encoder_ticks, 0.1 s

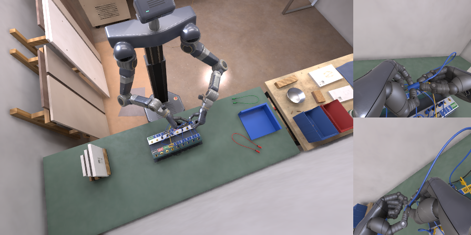R joints 40 32 -69 107 26 -47 100, 537 26 1130, 25 93 -27, 91 -32 -26, 0, tips 15 36 124, 16 55 126, 7 45 66, -10 41 59, -22 41 54. L joints 51 56 -79 96 76 -42 39, 543 45 1109, -5 -79 -61, -99 12 -7, 1, tips 18 -34 106, 19 -56 108, 7 -46 62, -10 -43 55, -22 -42 50. Torso joints 694. Base. Camera 821 -166 2131, -32 13 -94, 35 94 1
2497,2407,1266,3271,2342,1509,3181,0,15,36,124,16,55,126,7,45,66,-10,41,59,-22,41,54,2631,2680,1154,3135,2914,1574,2495,1,18,-34,106,19,-56,108,7,-46,62,-10,-43,55,-22,-42,50,694,0,0,2048

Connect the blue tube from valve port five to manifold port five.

2497,2407,1266,3271,2342,1509,3181,0,15,40,123,17,49,124,7,44,67,-10,41,60,-21,41,55,2630,2681,1154,3134,2913,1574,2496,0,19,-34,106,19,-55,108,7,-46,62,-10,-43,55,-22,-43,51,694,0,0,2048
